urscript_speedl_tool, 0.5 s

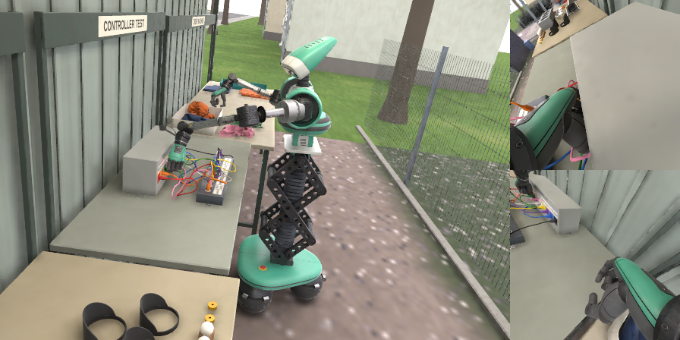R -154 612 2572, 14 96 -26, -89 0 -46, 12, tips 17 28 106, 17 66 108, 6 44 74, -10 41 65, -21 39 60. L -311 763 1795, -22 97 10, -5 -11 99, 12, tips 18 -28 106, 17 -66 107, 6 -44 73, -10 -40 63, -21 -39 58. Base. Camera 1646, 5 36 93, 99 -13 0

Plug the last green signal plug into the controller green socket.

speedl(in_tool([0.000, 0.000, 0.000, 0.00, 0.00, 0.00]), a=5) # right
rq_move(222) # right
set_thumb([0.000, 0.000, 0.000]) # right
set_index([0.000, 0.000, 0.000]) # right
set_middle([0.000, 0.000, 0.000]) # right
set_ring([0.000, 0.000, 0.000]) # right
set_little([0.000, 0.000, 0.000]) # right
speedl(in_tool([-0.011, 0.005, -0.137, -0.05, 0.00, 0.17]), a=5) # left
rq_move(222) # left
set_thumb([-0.001, -0.001, 0.000]) # left
set_index([0.001, 0.001, 0.003]) # left
set_middle([0.000, 0.000, 0.002]) # left
set_ring([0.000, 0.000, 0.003]) # left
set_little([0.000, 0.000, 0.000]) # left
set_base([0.000, 0.000, 0.000])
